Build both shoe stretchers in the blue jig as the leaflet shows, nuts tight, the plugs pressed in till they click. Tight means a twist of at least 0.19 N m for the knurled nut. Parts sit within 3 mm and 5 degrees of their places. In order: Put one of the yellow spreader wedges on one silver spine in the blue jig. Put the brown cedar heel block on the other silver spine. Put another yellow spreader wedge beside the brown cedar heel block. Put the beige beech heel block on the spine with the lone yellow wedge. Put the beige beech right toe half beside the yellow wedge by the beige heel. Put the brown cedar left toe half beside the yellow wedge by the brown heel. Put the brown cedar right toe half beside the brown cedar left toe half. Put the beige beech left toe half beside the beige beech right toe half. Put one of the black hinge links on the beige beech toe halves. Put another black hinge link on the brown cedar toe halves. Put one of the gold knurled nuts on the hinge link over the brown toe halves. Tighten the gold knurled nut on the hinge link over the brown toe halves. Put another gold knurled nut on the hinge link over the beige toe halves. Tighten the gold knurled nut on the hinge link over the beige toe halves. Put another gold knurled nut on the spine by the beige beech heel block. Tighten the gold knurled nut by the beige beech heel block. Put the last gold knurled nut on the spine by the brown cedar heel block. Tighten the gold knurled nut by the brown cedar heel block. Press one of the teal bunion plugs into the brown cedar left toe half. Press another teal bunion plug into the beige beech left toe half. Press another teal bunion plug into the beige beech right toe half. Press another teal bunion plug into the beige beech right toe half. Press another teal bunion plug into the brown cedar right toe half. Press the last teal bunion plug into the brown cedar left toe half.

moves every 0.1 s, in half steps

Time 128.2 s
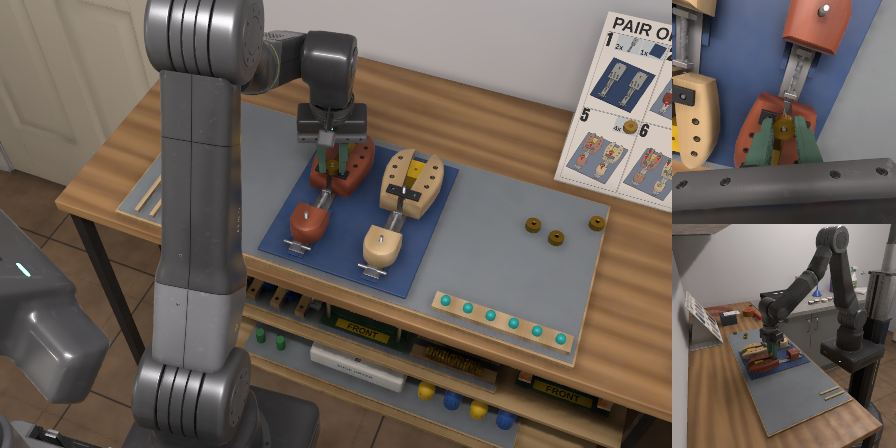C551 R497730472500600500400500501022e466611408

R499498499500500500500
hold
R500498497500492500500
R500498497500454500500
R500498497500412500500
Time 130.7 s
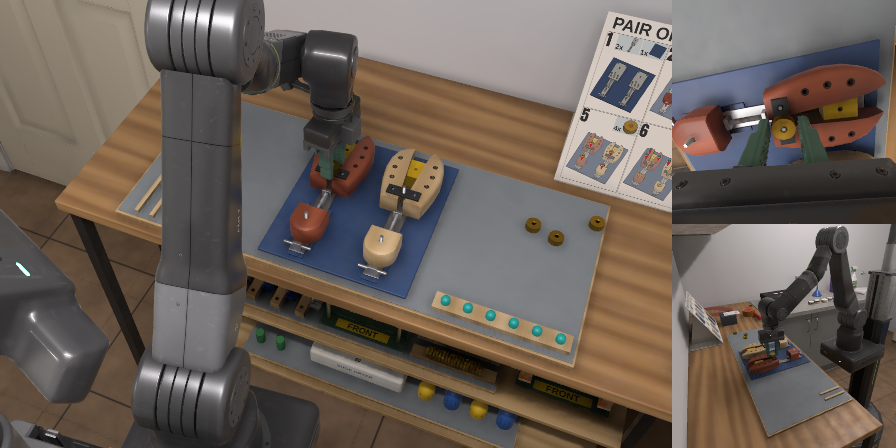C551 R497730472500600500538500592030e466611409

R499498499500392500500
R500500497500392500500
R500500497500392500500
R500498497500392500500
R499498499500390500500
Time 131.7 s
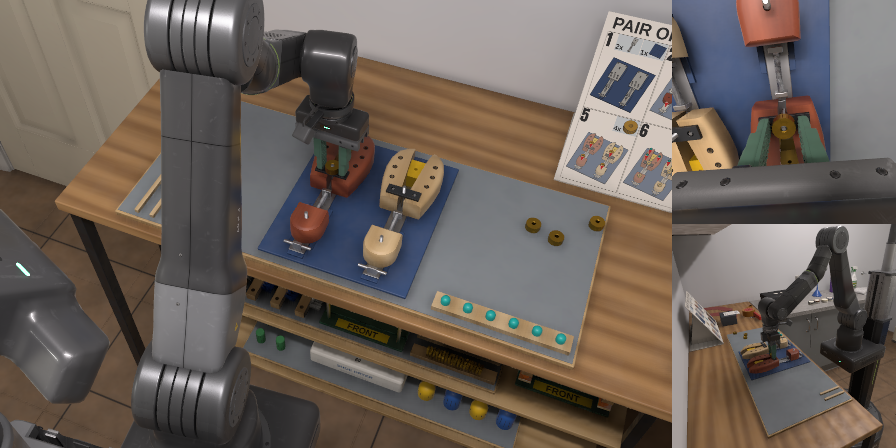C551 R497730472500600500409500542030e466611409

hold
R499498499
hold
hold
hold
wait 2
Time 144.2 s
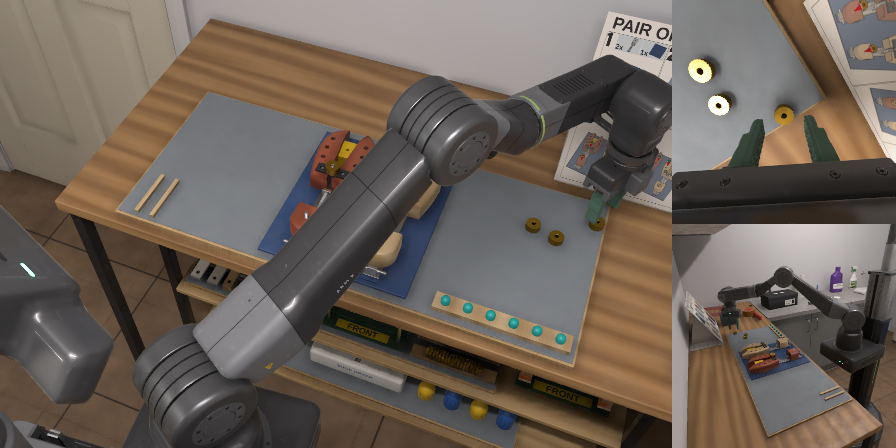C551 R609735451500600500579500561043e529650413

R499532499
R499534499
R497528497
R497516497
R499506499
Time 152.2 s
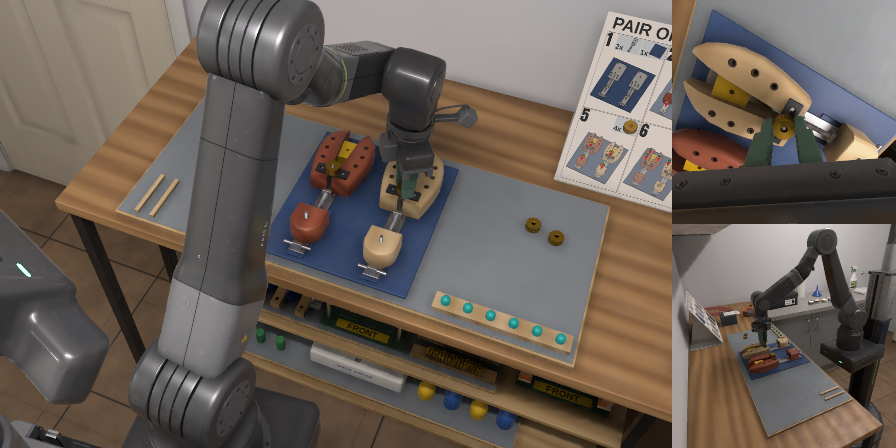C551 R527729460500600500510500401022e480612405

R499500499500608500500
R499500499500608500500
R499500499500608500500
R499500499500608500500
R499500499500610500500
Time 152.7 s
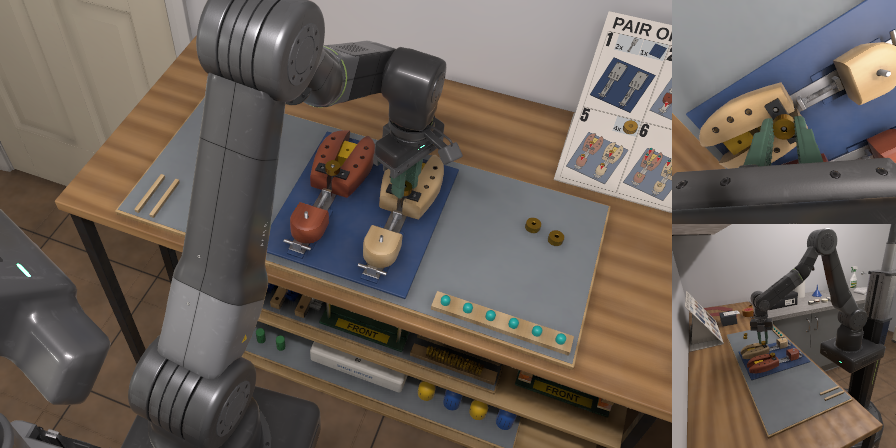C551 R527729459500600500419500441022e480612405

R499500499500610500500
R499500499500608500500
R499500499500600500510
R499500499500562500508
R499500499500522500500
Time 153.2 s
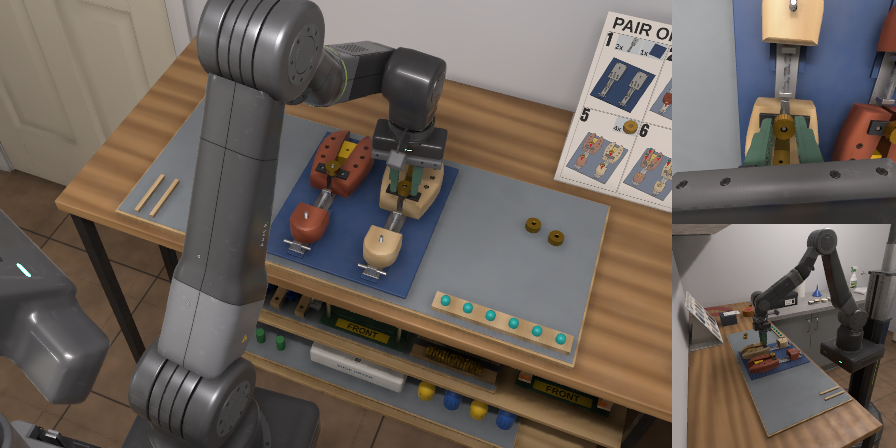C551 R527729459500600500403500526032e480612405

hold
R499498499500492500500
R499498499500452500500
R499498499500412500500
R500498497500394500500
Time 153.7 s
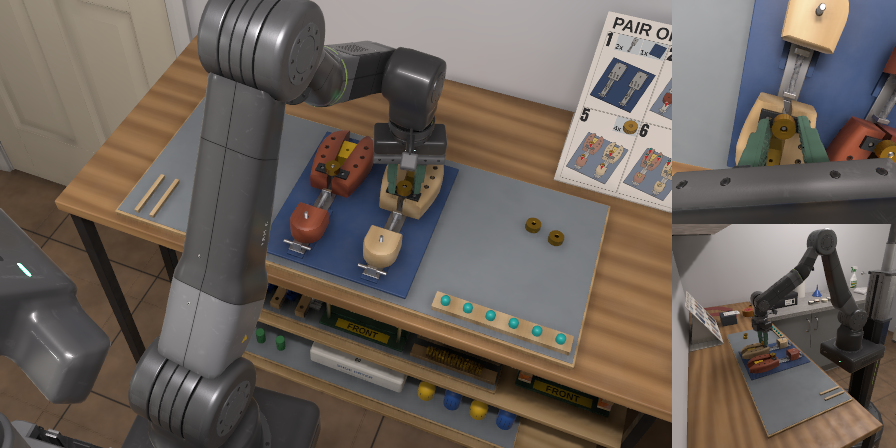C551 R527730460500600500400500493030e480612406

R500498497500392500500
R499498499501392501500
R499498499501392501500
R499498499500390500500
R497500497500390500500
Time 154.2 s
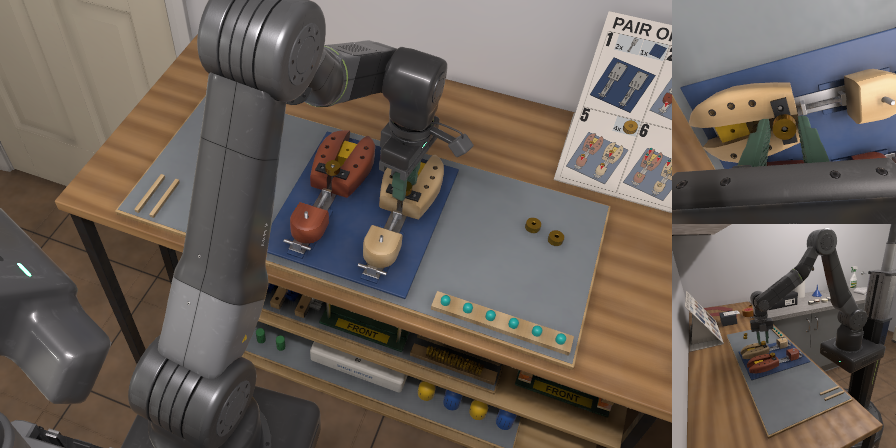C551 R527729460500600500457500410030e480612406

R497500497500392500500
R500498497500392500500
R500498497500390500500
R499498499500390500500
R499498499500392500500
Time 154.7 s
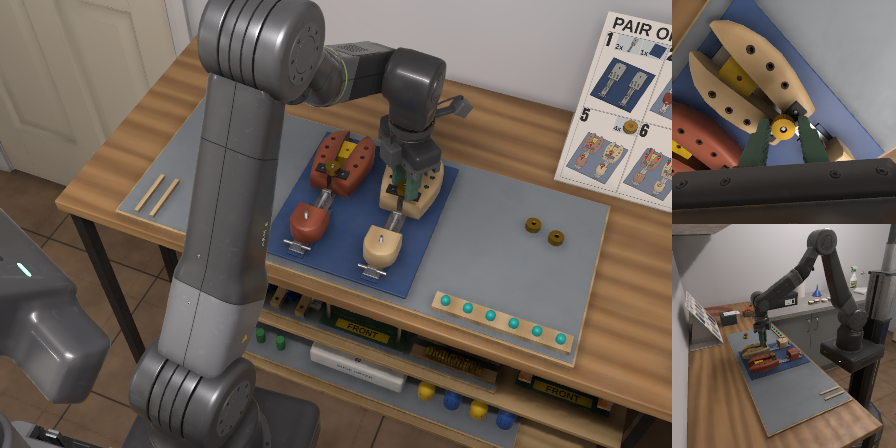C551 R527730459500600499556500417030e480612406

R499498499500392500500
R499498499500392500500
R499498499500392500500
R499498499500390500500
R499498499500390500500
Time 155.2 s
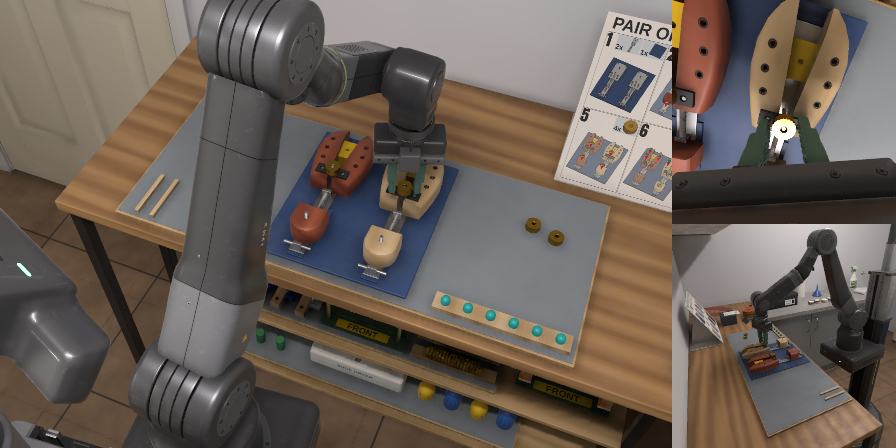C551 R527729460500600500600500507030e480612406

R500498497500392500500
R500500497500392500500
R499500499500390500500
R499498499500390500500
R499498499500392500500
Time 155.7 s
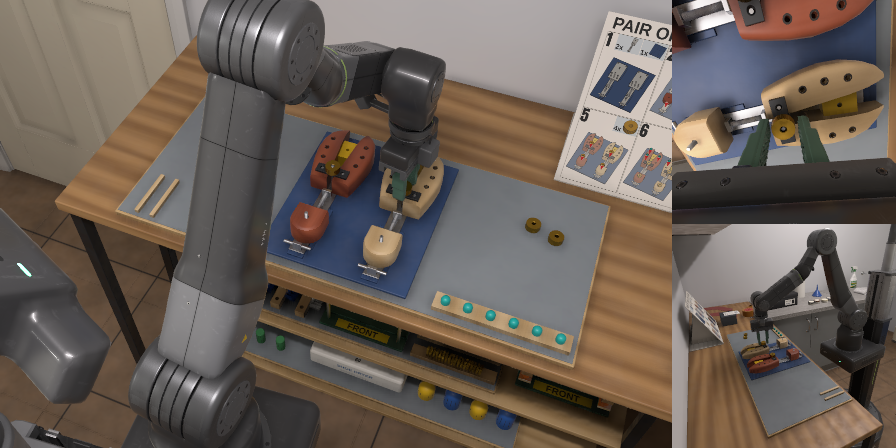C551 R527730460500600500543500590030e480612406

R497498497501392501500
R497498497501392501500
R500498497500392500500
R499498499500390500500
R499498499500398500500
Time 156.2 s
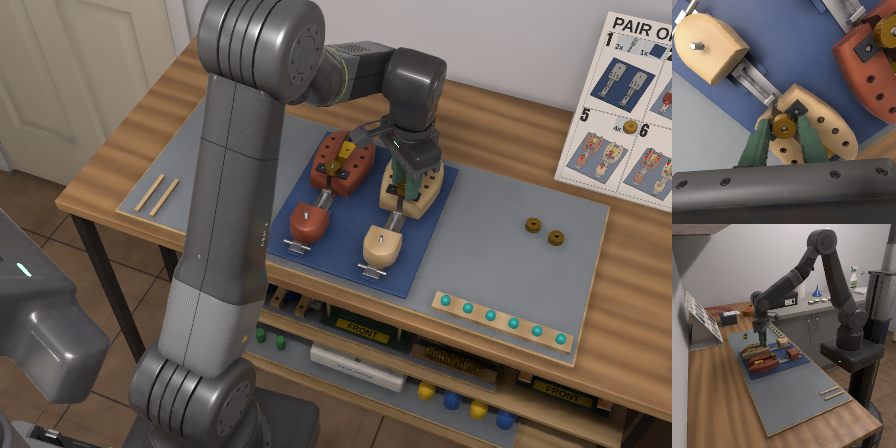C551 R527729460500600500444500583030e480612405

R499498499501438499500
hold
R499500499500496500500
R499500499500500500470
hold
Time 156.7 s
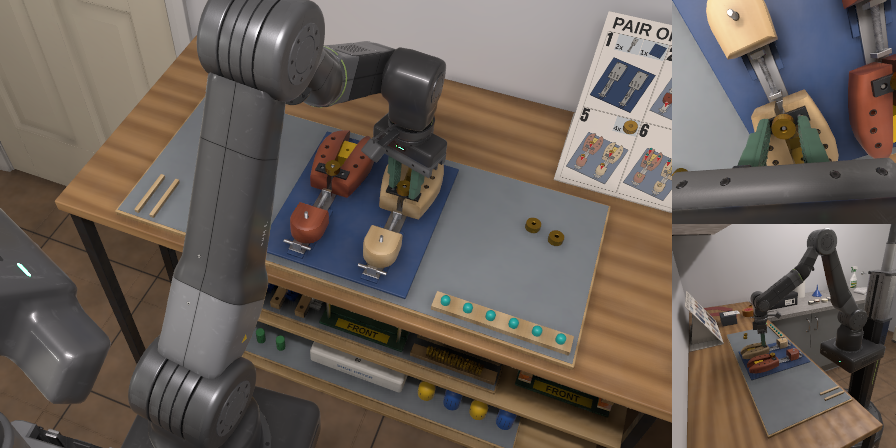C551 R527730460500600500423500564030e480612405

hold
hold
hold
hold
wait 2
R500498497500546500500
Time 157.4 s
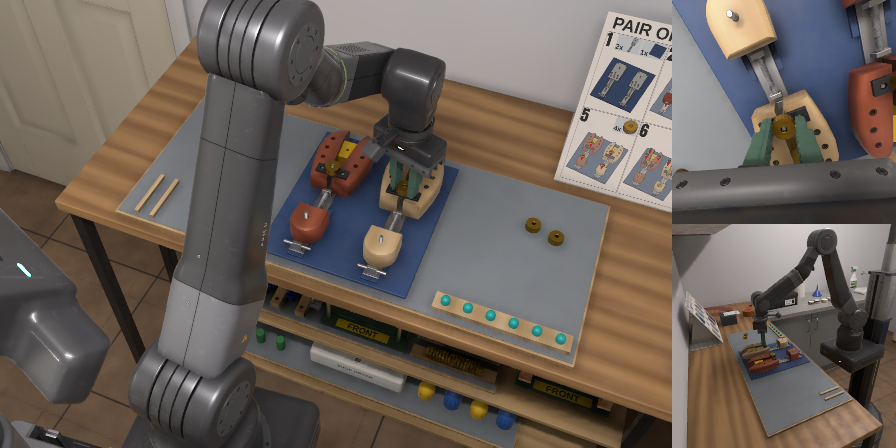C551 R527730460500600500427500568024e480612405

R500498497500592500500
R499498499500608500500
R499498499500608500500
R499498499500608500500
R499498499500610500500
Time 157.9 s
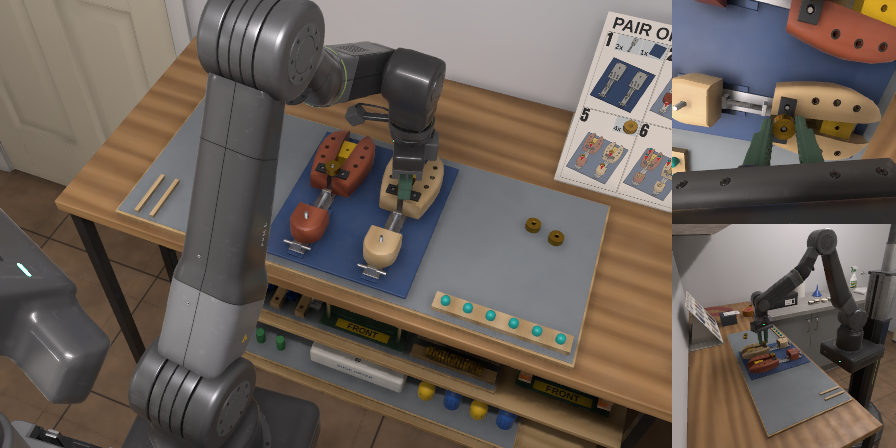C551 R527730460500600500520500598024e480612405

R499498499500610500500
R499498499500608500500
R499498499500608500500
R500498497500610500500
R500498497500610500500
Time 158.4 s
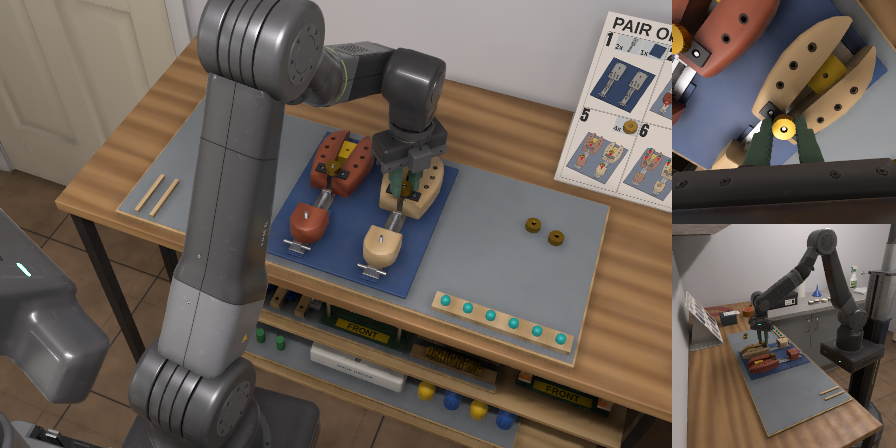C551 R527730460500600500595500531024e480612406

R499498499500608500500
R499498499500608500500
R499498499500610500500
R499498499500610500500
R499498499500608500500
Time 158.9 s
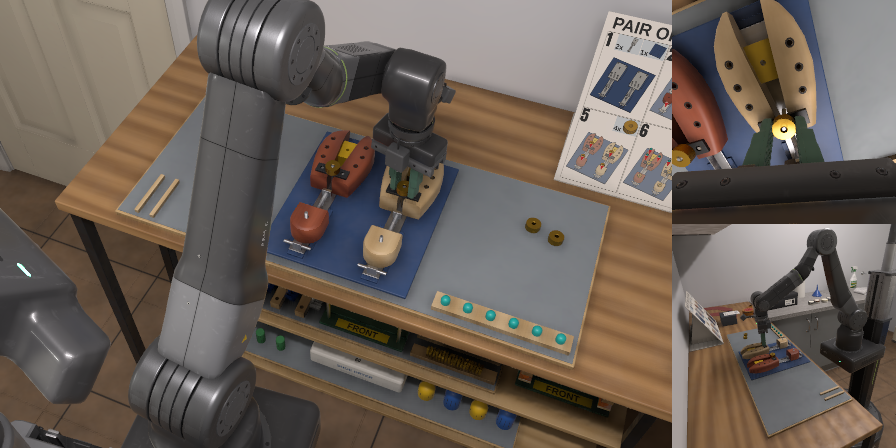C551 R527730460500600500575500433024e480612406

R499498499500608500500
R499498499500610500500
R500498497500610500500
R500498497500608500500
R499498499500608500500
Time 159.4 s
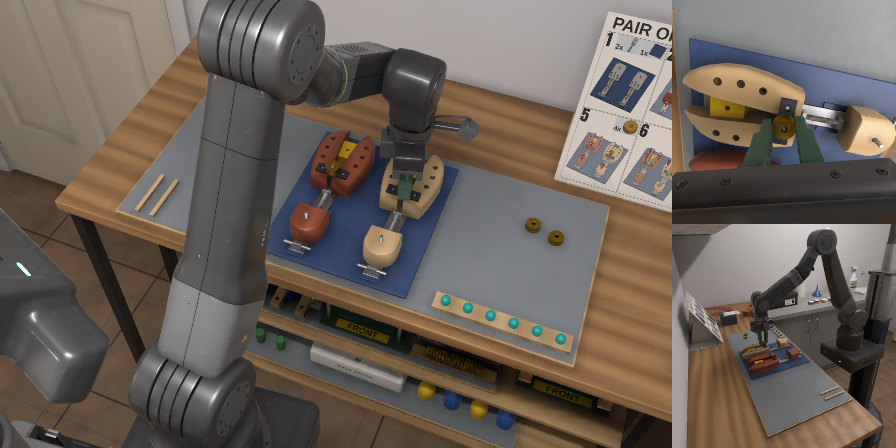C551 R527730460500600500480500402024e480612405

R499498499500610500500
R499498499500610500500
R499498499500608500500
R499498499500608500500
R499498499500610500500
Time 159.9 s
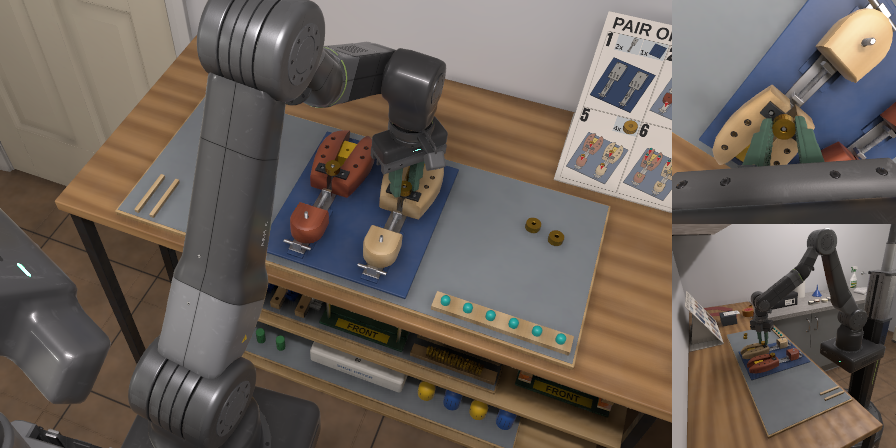C551 R527730460500600500405500469024e480612405

R499498499500610500500
R499498499500602500510
R499498499500562500507
R499498499500520500500
hold
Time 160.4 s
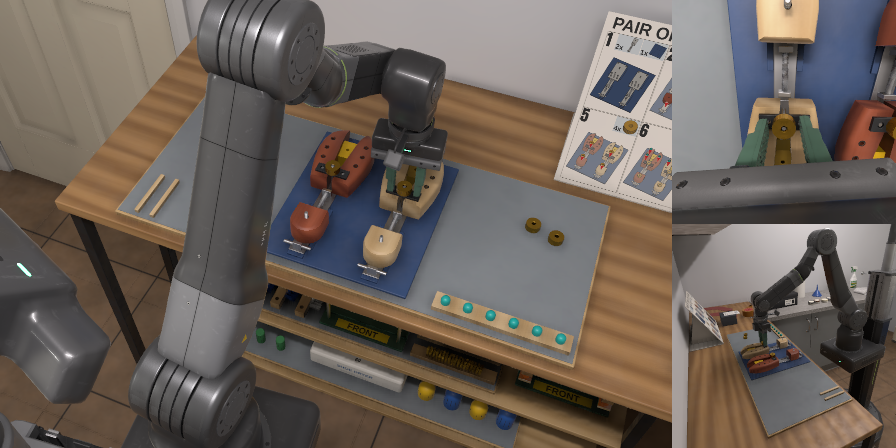C551 R527730460500600500404500527033e480612405

R500498497500492500500
R500498497500454500500
R499498499500412500500
R497498497500394500500
R497498497500392500500
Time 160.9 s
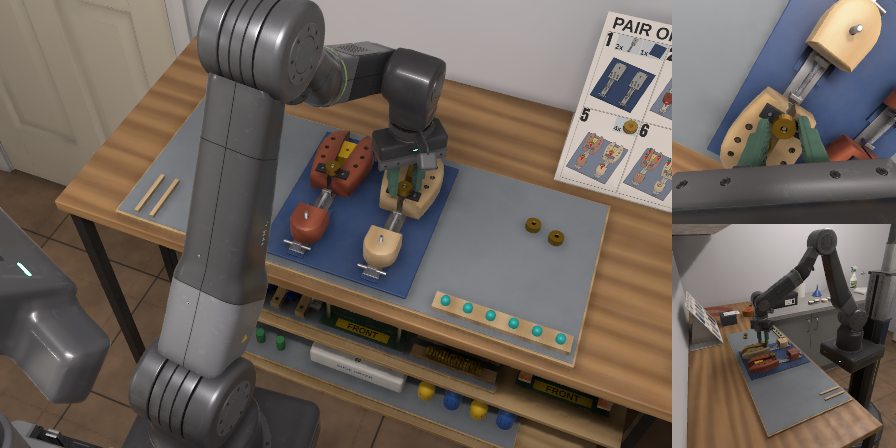C551 R527730460500600500407500462031e480612405

R499498499500392500500
R499498499500390500500
R500500497500390500500
R500500497500392500500
R499498499500392500500
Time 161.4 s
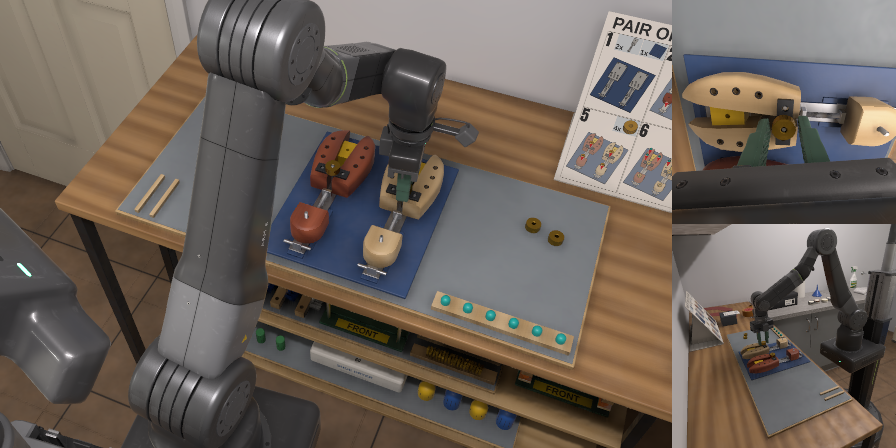C551 R527730459500600500486500401031e480612406

R499498499500392500500
R499498499500390500500
R499498499500390500500
R499498499500392500500
R499498499500392500500
